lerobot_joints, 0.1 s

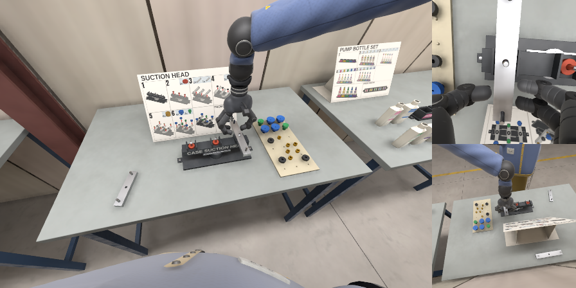R joints 117 18 -115 114 -67 20 72, 642 3 89, -6 -3 -100, -36 93 -1, 38, tips 0 -31 158, 15 30 160, -15 29 160. Torso joints 613. Base. Camera 134 9 576, 65 10 -76, 16 -99 0
{"j1.pos": 117.2, "j2.pos": 18.1, "j3.pos": -114.8, "j4.pos": 114.0, "j5.pos": -67.1, "j6.pos": 20.3, "j7.pos": 72.2, "grip.pos": 25, "thumb_x.pos": 0.0, "thumb_y.pos": -30.9, "thumb_z.pos": 158.5, "index_x.pos": 15.2, "index_y.pos": 29.6, "index_z.pos": 160.2, "middle_x.pos": -15.2, "middle_y.pos": 29.5, "middle_z.pos": 159.7, "t1.pos": 613.3, "forward.pos": 0.0, "left.pos": 0.0, "turn_left.pos": 0.0}

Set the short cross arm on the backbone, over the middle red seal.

{"j1.pos": 119.3, "j2.pos": 18.9, "j3.pos": -113.6, "j4.pos": 114.7, "j5.pos": -67.7, "j6.pos": 21.7, "j7.pos": 72.4, "grip.pos": 25, "thumb_x.pos": 0.0, "thumb_y.pos": -30.7, "thumb_z.pos": 158.5, "index_x.pos": 15.2, "index_y.pos": 29.7, "index_z.pos": 160.1, "middle_x.pos": -15.2, "middle_y.pos": 29.6, "middle_z.pos": 159.6, "t1.pos": 614.3, "forward.pos": 0.0, "left.pos": 0.0, "turn_left.pos": 0.0}
